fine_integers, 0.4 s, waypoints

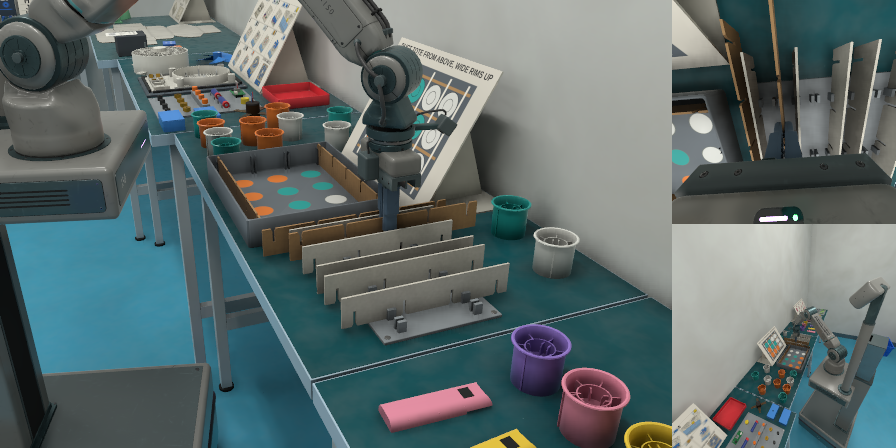R 591 -226 814, 0 0 -100, 27 -96 0, 2. Base. Camera 423 -1113 1236, 9 90 -43, 99 -10 -1
59132,-22593,81445,31080,4285,10,220,0,0,0

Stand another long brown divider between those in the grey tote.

58694,-21688,89072,30783,5976,35,20,-3,1,-2
